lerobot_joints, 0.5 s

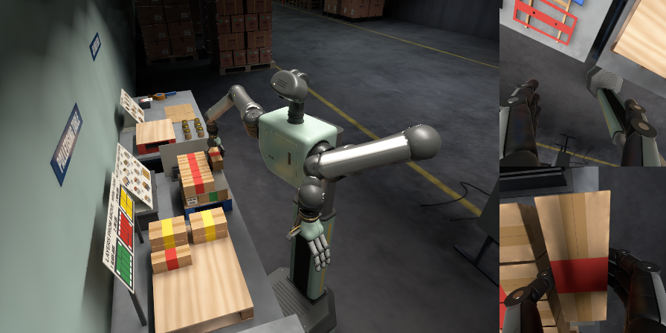R joints 71 114 -127 69 -40 25 -107, 2 -792 251, 0 0 -100, -94 34 0, 66, tips 0 -45 145, 23 39 146, 0 39 147, -23 39 147. L joints 3 127 9 140 -66 32 -121, 331 353 551, 0 0 -100, 0 -100 0, 126, tips 0 76 145, 23 -74 147, 0 -74 147, -23 -74 147. Torso joints 863. Base. Camera 896 834 1364, -49 -68 -55, -80 60 -3
{"right_j1.pos": 71.2, "right_j2.pos": 114.5, "right_j3.pos": -126.8, "right_j4.pos": 68.6, "right_j5.pos": -39.9, "right_j6.pos": 24.7, "right_j7.pos": -106.9, "right_grip.pos": 52, "right_thumb_x.pos": 0.0, "right_thumb_y.pos": -45.1, "right_thumb_z.pos": 144.8, "right_index_x.pos": 23.0, "right_index_y.pos": 38.8, "right_index_z.pos": 146.4, "right_middle_x.pos": 0.0, "right_middle_y.pos": 38.7, "right_middle_z.pos": 146.5, "right_ring_x.pos": -23.0, "right_ring_y.pos": 38.8, "right_ring_z.pos": 146.5, "left_j1.pos": 2.9, "left_j2.pos": 127.1, "left_j3.pos": 9.2, "left_j4.pos": 140.2, "left_j5.pos": -65.7, "left_j6.pos": 31.5, "left_j7.pos": -120.7, "left_grip.pos": 100, "left_thumb_x.pos": 0.0, "left_thumb_y.pos": 75.7, "left_thumb_z.pos": 144.9, "left_index_x.pos": 23.0, "left_index_y.pos": -74.1, "left_index_z.pos": 146.5, "left_middle_x.pos": 0.0, "left_middle_y.pos": -74.1, "left_middle_z.pos": 146.5, "left_ring_x.pos": -23.0, "left_ring_y.pos": -74.1, "left_ring_z.pos": 146.5, "t1.pos": 862.6, "forward.pos": 0.0, "left.pos": 0.0, "turn_left.pos": 0.0}

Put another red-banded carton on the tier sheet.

{"right_j1.pos": 74.6, "right_j2.pos": 111.9, "right_j3.pos": -133.2, "right_j4.pos": 65.6, "right_j5.pos": -36.6, "right_j6.pos": 26.0, "right_j7.pos": -105.4, "right_grip.pos": 40, "right_thumb_x.pos": 0.0, "right_thumb_y.pos": -28.6, "right_thumb_z.pos": 142.6, "right_index_x.pos": 23.0, "right_index_y.pos": 30.7, "right_index_z.pos": 145.4, "right_middle_x.pos": 0.0, "right_middle_y.pos": 29.7, "right_middle_z.pos": 145.5, "right_ring_x.pos": -23.0, "right_ring_y.pos": 29.7, "right_ring_z.pos": 145.5, "left_j1.pos": 2.7, "left_j2.pos": 127.3, "left_j3.pos": 9.5, "left_j4.pos": 140.3, "left_j5.pos": -65.6, "left_j6.pos": 31.6, "left_j7.pos": -120.4, "left_grip.pos": 100, "left_thumb_x.pos": 0.0, "left_thumb_y.pos": 75.7, "left_thumb_z.pos": 144.9, "left_index_x.pos": 23.0, "left_index_y.pos": -74.1, "left_index_z.pos": 146.5, "left_middle_x.pos": 0.0, "left_middle_y.pos": -74.1, "left_middle_z.pos": 146.5, "left_ring_x.pos": -23.0, "left_ring_y.pos": -74.1, "left_ring_z.pos": 146.5, "t1.pos": 862.5, "forward.pos": 0.0, "left.pos": 0.0, "turn_left.pos": 0.0}
